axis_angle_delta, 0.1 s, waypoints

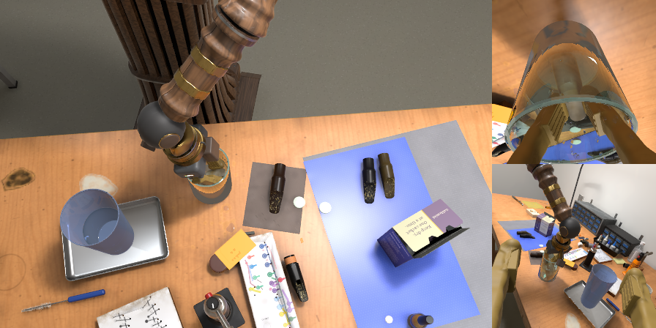R 382 -113 1258, 38 92 -11, 93 -37 5, 100. L 502 257 961, -5 31 -95, -99 -16 0, 15. Camera 787 382 1774, -36 -8 -93, -19 98 -1

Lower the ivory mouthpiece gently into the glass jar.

right position: 0.0 0.0 0.0; rotation: -0.87 -0.06 -0.49 0.1
left position: 0.0 0.0 0.0; rotation: -0.97 -0.21 0.14 0.5; gripper: 2.5
